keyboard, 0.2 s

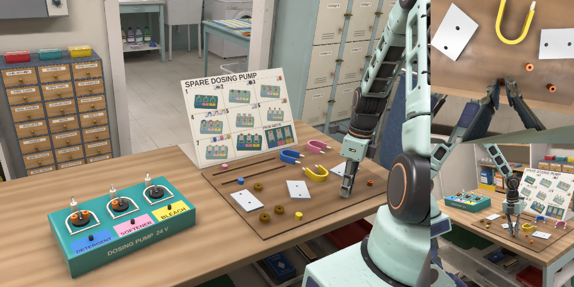R 409 601 877, 0 100 0, 59 0 81, 14. Base. Camera 635, 1 46 89, 100 -3 0

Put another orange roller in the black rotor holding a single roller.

> a7 r31 s2 q1 x14
